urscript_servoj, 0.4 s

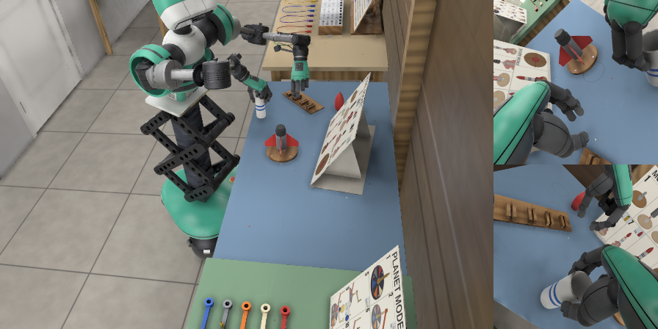R joints 111 1 -110 124 50 -75 109, 304 134 108, 0 0 -100, 91 42 0, 35, tips 15 20 124, 24 71 126, 7 70 126, -10 40 62, -21 39 56. L joints 24 57 -12 116 86 -78 -39, 439 226 121, 0 0 -100, -35 94 0, 23, tips 15 -28 124, 24 -66 125, 6 -66 125, -10 -40 66, -22 -39 60. Torso joints 210. Base. Camera 1163 -1250 1193, -43 61 -67, 86 50 -10
servoj([1.9288, 0.0178, -1.9267, 2.1620, 0.8690, -1.3170, 1.9028]) # right
rq_move(162) # right
set_thumb([0.015, 0.020, 0.124]) # right
set_index([0.024, 0.071, 0.126]) # right
set_middle([0.007, 0.070, 0.126]) # right
set_ring([-0.010, 0.040, 0.062]) # right
set_little([-0.021, 0.039, 0.056]) # right
servoj([0.4141, 0.9949, -0.2117, 2.0249, 1.4924, -1.3606, -0.6815]) # left
rq_move(193) # left
set_thumb([0.015, -0.028, 0.124]) # left
set_index([0.024, -0.066, 0.125]) # left
set_middle([0.006, -0.066, 0.125]) # left
set_ring([-0.010, -0.040, 0.066]) # left
set_little([-0.022, -0.039, 0.060]) # left
set_torso([0.210])
set_base([0.000, 0.000, 0.0000])

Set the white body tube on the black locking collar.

servoj([2.0428, 0.2501, -1.8439, 2.2307, 1.0127, -1.2526, 1.7100]) # right
rq_move(200) # right
set_thumb([0.017, 0.036, 0.121]) # right
set_index([0.023, 0.063, 0.124]) # right
set_middle([0.006, 0.063, 0.123]) # right
set_ring([-0.010, 0.041, 0.057]) # right
set_little([-0.021, 0.040, 0.053]) # right
servoj([0.4120, 0.9923, -0.2156, 2.0201, 1.4892, -1.3583, -0.6854]) # left
set_thumb([0.015, -0.027, 0.124]) # left
set_little([-0.021, -0.039, 0.060]) # left
set_torso([0.212])
set_base([0.000, 0.000, -0.0002])
